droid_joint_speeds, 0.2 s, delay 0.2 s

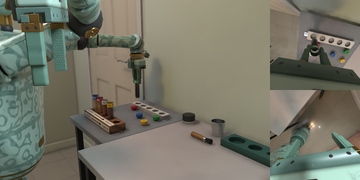R joints 122 -14 64 103 0 148 19, 347 -453 1192, 0 0 -100, 0 -100 0, 110. L joints 116 66 -112 70 130 -102 64, 524 533 950, 1 0 -100, 50 -87 0, 30. Torso joints 272. Base. Camera 466 -880 1261, 3 97 -25, 100 -4 -3

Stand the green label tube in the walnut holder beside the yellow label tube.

[0.00, 0.00, 0.00, 0.00, 0.00, 0.00, 0.00, 0.00, 0.15, 0.06, -0.01, 0.93, -0.02, -0.01, 0.87, 0.78, 0.000, 0.000, 0.000, 0.00]
